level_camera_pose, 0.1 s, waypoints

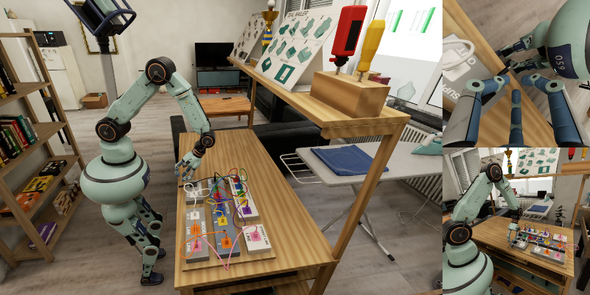R -198 658 848, -55 84 -6, -51 -28 81, 23, tips 0 -21 146, 16 9 145, -17 10 146. Base. Camera 1580, 0 50 87, 100 0 0
R451665462445584494449472581023t500500500i500500500m500500500 B500500500

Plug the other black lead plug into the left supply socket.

R451666461446584494448473581027t500499500i502501501m498501501 B500501500
